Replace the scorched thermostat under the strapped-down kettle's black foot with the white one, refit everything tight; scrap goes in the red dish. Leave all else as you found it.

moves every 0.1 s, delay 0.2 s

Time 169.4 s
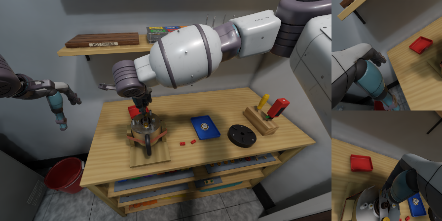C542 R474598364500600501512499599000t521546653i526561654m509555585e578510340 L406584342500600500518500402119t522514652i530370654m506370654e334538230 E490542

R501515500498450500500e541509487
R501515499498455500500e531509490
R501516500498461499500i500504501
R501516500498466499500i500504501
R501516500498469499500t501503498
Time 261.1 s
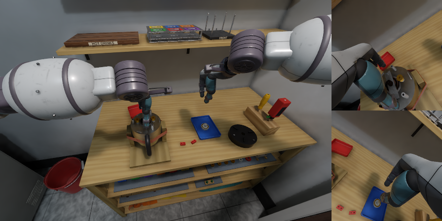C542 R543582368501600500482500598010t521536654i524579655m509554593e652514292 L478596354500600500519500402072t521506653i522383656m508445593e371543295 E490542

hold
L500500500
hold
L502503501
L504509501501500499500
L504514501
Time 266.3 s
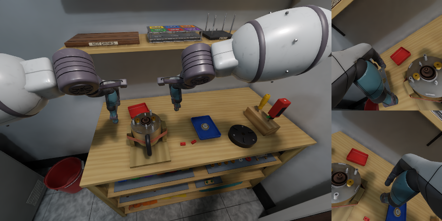C542 R508588361500600502482498598012t521535654i523581655m509554593e627504316 L445587350500600501518500402060t522497653i521390655m508445579e350539270 E490542

R445508488501500500500e443496529 L453493493
R450508489e447498524 L466495496
R464510492501500501500e460500516 L483497498
R479513496501500501500
R492508499 L502498501
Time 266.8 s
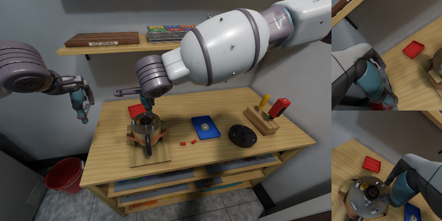C542 R480592354500600504482496598012t521535654i523581655m509554593e597501332 L421583346500600499518499402060t522497653i521390655m508445579e339538246 E490542

hold
hold
hold
hold
hold
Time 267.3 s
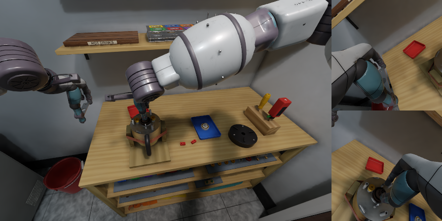C542 R476594354499600505482495598012t521535654i523581655m509554593e590502334 L421582346499600499518500402060t522497653i521390655m508445579e338537244 E490542

hold
R500500500
hold
R499500500
hold
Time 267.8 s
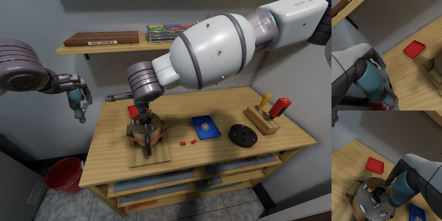C542 R476594353499600505482495598012t521535654i523581655m509554593e590502334 L421582346499600499518500402060t522497653i521390655m508445579e338537244 E490542

hold
R501504500
R502508499500499500500
R501512499
R500512500
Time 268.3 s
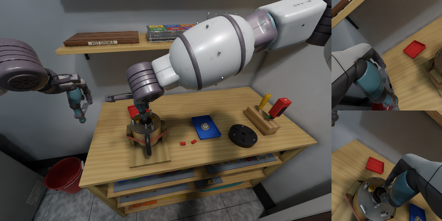C542 R476595353499600505482495598012t521535654i523581655m509554593e590502334 L421582346499600500518500402060t522497653i521390655m508445579e338537244 E490542

R500511500
R500508500
hold
Rt500499500
Lt500478500m500499500
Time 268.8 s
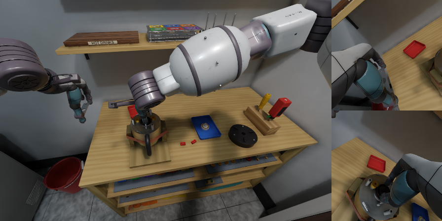C542 R476600353499600505481495598012t521536653i523581655m509554593e590506335 L421582346499600499518500402060t522497653i521390655m508445579e338537244 E490542

hold
Rt500502500i500499500
Rt500505500i500496500
hold
Rt500505500i500496500
Rt500505500i501496500
Rt500505500i501496500
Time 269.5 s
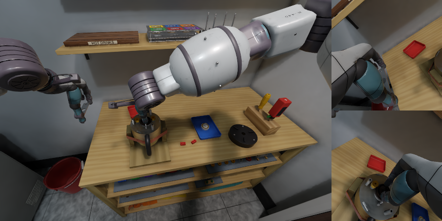C542 R476600353499600505482495598006t522540653i523578655m509554593e590506335 L421582346499600499518500402060t522497653i521390655m508444579e338537244 E490542

Rt499500500i500498500
Rt501507498i501493498m500500498
Rt501515495i502486495m500500496
Rt502521492i503480493
Rm500500496
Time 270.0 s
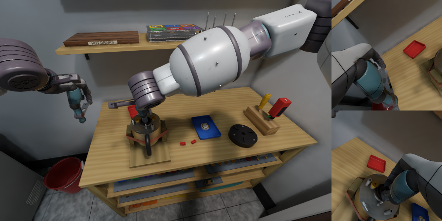C542 R476600353499600505482495598001t521543653i524575655m509554592e590506335 L421582346499600499518500402060t522497653i521390655m508444579e338537244 E490542

R500500500t503520493m500500496
Rm500500496
Ri503480493m500500496
hold
Rm500500496
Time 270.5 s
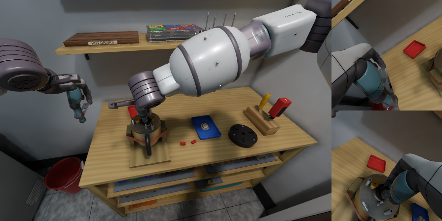C542 R476600353499600505482495598000t521544653i524574654m509554586e590506336 L421582346499600500518500402060t522497653i521390655m508444579e338537244 E490542

R500499500
R500497500i503481493m500500496
R500495500
R500493500m500501498e500493498
R500491500e499490497
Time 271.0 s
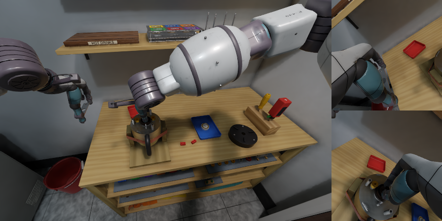C542 R476599353499600505482495598000t521544653i524574655m509554580e590506335 L421582346499600499518500402060t522497653i521390655m508444579e338537244 E490542

R500489500e501492497
R501490499e502494497
R500485502e502491496
R497482507
R494482515
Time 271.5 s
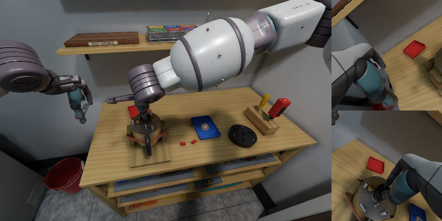C542 R477595354499600505482495598000t521544653i524574655m509555579e591503334 L421583346499600499518500402060t522497653i521390655m508444579e338538244 E490542

R488490532
R482500549500499500500e484504506
R478513557e477510510
R479522556501499500500e475520513
R481533551e476526514
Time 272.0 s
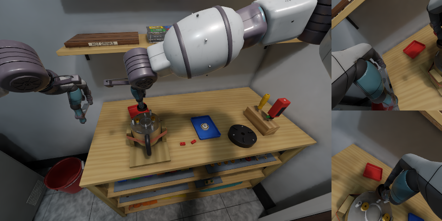C542 R470590369499600504481496598000t521544653i524574655m509555579e587501335 L421583346499600499518500402060t522497653i521390655m508444579e338537245 E490542

R483541547e475531514 Le500503500
R484545546501499501500e473533513
R483542546t504520493e473532511
R483547544e472535510
R483546544e469537509
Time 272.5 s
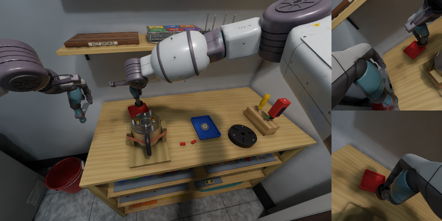C542 R460609395500600504479496598000t521544653i524574655m509555579e574514341 L421583346499600500518500402060t522497653i521390655m508444579e338538245 E490542

R484543544502499501500e468535507
R486542540e469535505
R490536527e478529502
R495529513
R499517503
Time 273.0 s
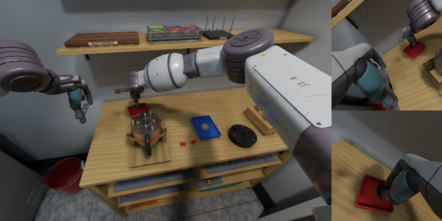C542 R452631416499600504478496598000t521544653i524574655m509555579e558532345 L421583346499600500518500402060t522497653i521390655m508444579e338538245 E490542

R501506500501500500500
hold
R500500500
R500502499
R500506499
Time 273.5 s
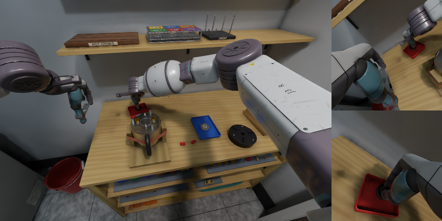C542 R451637419499600505478495598000t521544653i524574655m509555579e554538346 L421583346499600500518500402060t522497653i521390655m508444579e338539245 E490542

R500510500
R500511500
R500510500
R500509500
R500508500t505520493
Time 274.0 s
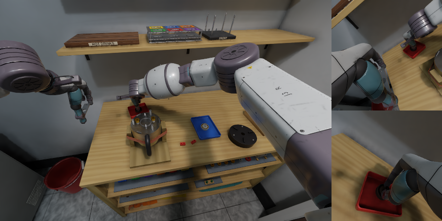C542 R451641418499600505478495597000t521544653i524574655m509555579e554540345 L421584346499600499518500402060t522497653i521390655m508444579e338539245 E490542

R500504500
hold
hold
hold
R500502500t502510497i501490497e499497500
R500501500t500501500i500499500
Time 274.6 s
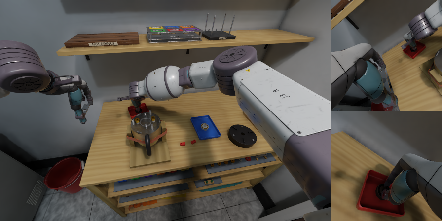C542 R451643418499600505478495597000t522544653i524574654m509555579e553542346 L421584346499600500518500402060t522497653i521390655m508444579e338539245 E490542

Rt500499500i500501500
hold
Rt500499500i500501500 L500500500
hold
Rt500495500i499504500
R500501500i499505500
R500499500t501494500
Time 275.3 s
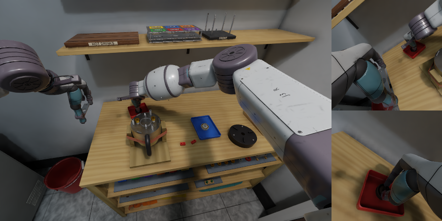C542 R451643418499600505478495598004t521542653i524577655m509555579e553541346 L421583346499600500518500402060t522497653i521390655m508444579e338538245 E490542

R500496500i500500499
Rt500498500i500499500m500499505
Rm500499508
Rm500497506
Rm500500507
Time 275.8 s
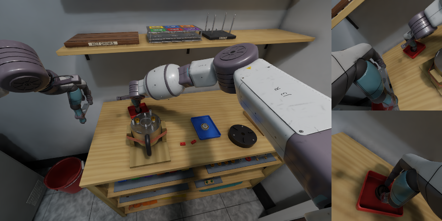C542 R451642418499600505478495597011t522536653i523580655m509554581e553541345 L421583346499600500518500402060t522497653i521390655m508444579e338538245 E490542

R500498500t500499500i500501500m499501506
R500489500
R503480499m500500503
R518480494500501500500m500500502e522483499
R535487488500503500500e535483498
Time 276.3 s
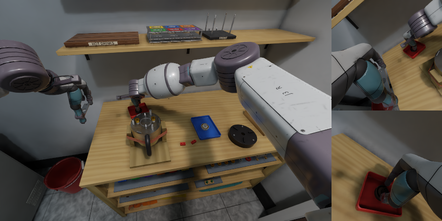C542 R451639418499600505478495598012t521535653i523581655m508554591e554540345 L421583346500600499518500402060t522497653i521390655m508444579e338538244 E490542

R549494484500505500500e546486496
R556499482499505500500e550490494
R559501481499505500500e553491491
R560501481499505500500e554492488
R559500480499505500500e552493486
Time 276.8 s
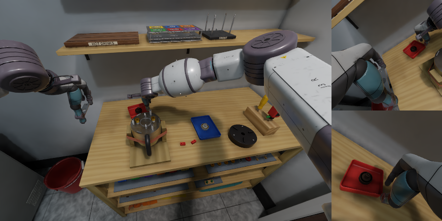C542 R473634411499600506485494599012t522535653i523581655m508554593e572533344 L421583346500600500518500402060t522497653i521390655m508444579e338538244 E490542

R559500480499505500500e550494484
R560501480499505499500e551496481
R560501481499506499500e550498479
R559500481499506500500e550498476
R559501481499505500500e550498473
